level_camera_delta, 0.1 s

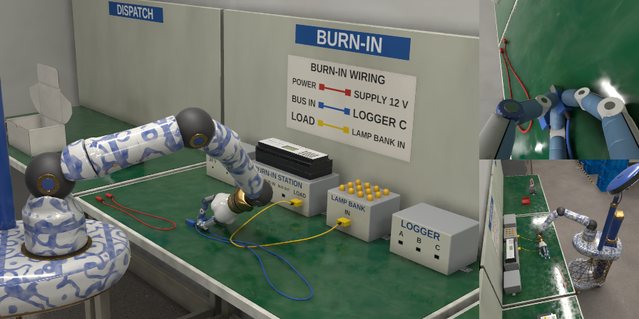R -104 756 1809, -62 53 58, 39 85 -36, 8, tips 0 -9 146, 13 5 146, -12 5 146. Base. Camera 1572, 0 30 95, 100 0 0

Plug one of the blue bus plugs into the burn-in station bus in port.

R500501500500500500492t500516490i479490487m522491487 B500500500
